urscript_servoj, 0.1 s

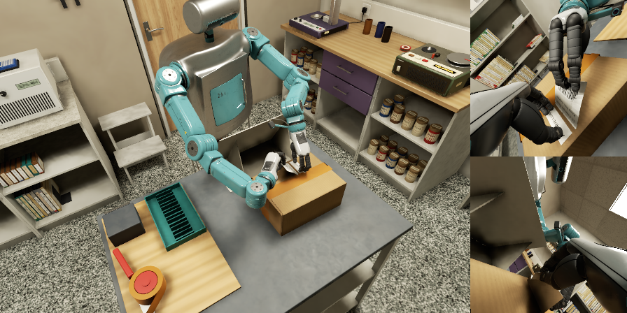R joints 61 17 -23 36 112 -105 -107, 524 -133 184, -4 74 -67, -35 61 71, 0, tips 15 43 123, 21 51 125, 4 50 124. L joints 71 4 -68 75 39 -72 40, 559 -65 150, 0 -1 -100, -90 44 0, 36, tips 15 -21 124, 21 -72 125, 4 -72 125. Torso joints 373. Base. Camera 976 -769 972, -54 49 -69, 72 69 -7
servoj([1.0622, 0.3010, -0.4030, 0.6286, 1.9536, -1.8313, -1.8589]) # right
rq_move(255) # right
set_thumb([0.015, 0.043, 0.123]) # right
set_index([0.021, 0.051, 0.125]) # right
set_middle([0.004, 0.050, 0.124]) # right
servoj([1.2330, 0.0637, -1.1889, 1.3160, 0.6734, -1.2590, 0.6905]) # left
rq_move(158) # left
set_thumb([0.015, -0.021, 0.124]) # left
set_index([0.021, -0.072, 0.125]) # left
set_middle([0.004, -0.072, 0.125]) # left
set_torso([0.373])
set_base([0.000, 0.000, 0.0000])

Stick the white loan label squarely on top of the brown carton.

servoj([1.0716, 0.2988, -0.4042, 0.6117, 1.9529, -1.8368, -1.8644]) # right
set_thumb([0.022, 0.054, 0.119]) # right
set_index([0.020, 0.041, 0.121]) # right
set_middle([0.004, 0.049, 0.123]) # right
servoj([1.2183, 0.0659, -1.1991, 1.3108, 0.6606, -1.2433, 0.6939]) # left
rq_move(159) # left
set_thumb([0.015, -0.022, 0.125]) # left
set_index([0.021, -0.073, 0.126]) # left
set_base([0.000, 0.000, -0.0001])
